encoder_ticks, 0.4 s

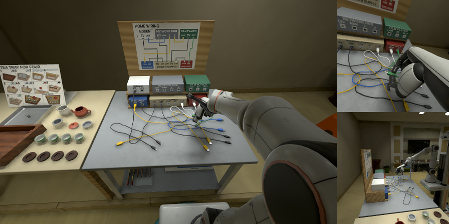R joints 9 -8 129 7 22 6, 578 -24 104, 13 28 -95, 90 -43 0, 0, tips 25 52 154, 26 80 157, 10 64 89, -14 61 80, -31 59 72. Torso joints 378. Base. Head -2 42. Camera 24 153 651, 74 -3 -67, -3 -100 0
2154,1954,3518,2130,2302,2119,0,25,52,154,26,80,157,10,64,89,-14,61,80,-31,59,72,378,0,0,2048,2026,2525

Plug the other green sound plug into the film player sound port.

2129,1988,3468,1719,2337,2639,0,26,59,152,27,73,153,10,64,90,-14,61,79,-30,59,72,378,0,0,2048,2025,2525
